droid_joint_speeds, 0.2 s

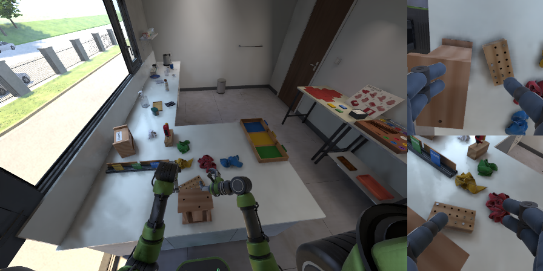R joints -5 -12 124 48 -88 38, 505 -65 1144, 77 34 -54, 56 -77 31, 67, tips 0 -43 146, 12 41 146, -12 41 147. L joints -19 3 122 -13 -87 -163, 495 105 1139, 1 -1 -100, 100 3 1, 71, tips 0 44 145, 12 -43 146, -12 -45 147. Torso joints 827. Base. Head -6 43. Camera 117 -8 1838, 72 -7 -69, -10 -99 0

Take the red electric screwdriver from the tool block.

[0.00, 0.01, -0.01, 0.00, 0.00, 0.00, 0.47, 0.000, 0.000, 0.000, 0.000, 0.000, 0.000, 0.000, 0.000, 0.000, 0.00, 0.00, -0.01, 0.00, 0.00, 0.00, 0.53, 0.000, -0.003, -0.001, 0.000, 0.004, -0.001, 0.000, 0.006, -0.001, 0.000, 0.000, 0.000, 0.00, 0.00, 0.00]
